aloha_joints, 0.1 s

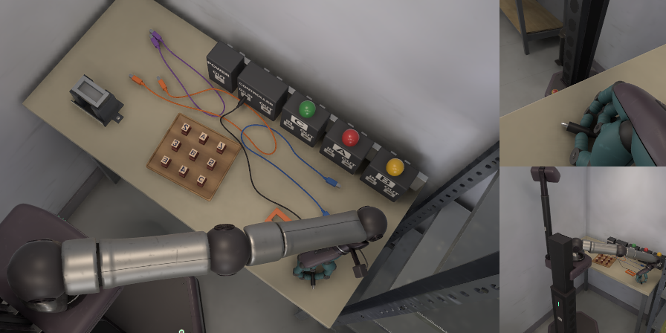R joints 46 101 27 11 140 -112 23, 397 -428 -4, -36 -25 -90, -57 82 0, 1, tips 18 34 106, 19 56 108, 7 44 68, -10 40 60, -21 40 55. Torso joints 803. Camera 183 -386 1461, 24 16 -96, 58 -81 0
[0.803, 1.763, 0.466, 0.192, 2.443, -1.952, 0.399, 0.01, 0.018, 0.034, 0.106, 0.019, 0.056, 0.108, 0.007, 0.044, 0.068, -0.010, 0.040, 0.060, -0.021, 0.040, 0.055, 0.803]

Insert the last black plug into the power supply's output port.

[0.806, 1.758, 0.467, 0.205, 2.444, -1.947, 0.403, 0.00, 0.018, 0.039, 0.104, 0.019, 0.050, 0.105, 0.007, 0.044, 0.066, -0.010, 0.040, 0.059, -0.021, 0.040, 0.053, 0.803]
